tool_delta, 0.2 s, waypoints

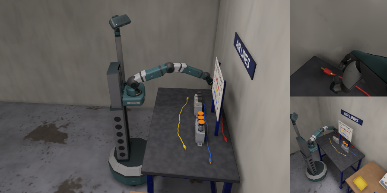R 632 1149 1871, 5 97 25, 98 0 -21, 18, tips 17 24 106, 17 70 108, 6 44 74. Base. Camera 1190, -3 53 85, 100 5 0

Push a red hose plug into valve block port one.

R505502509500499498500t500500500m500500500 B500500500
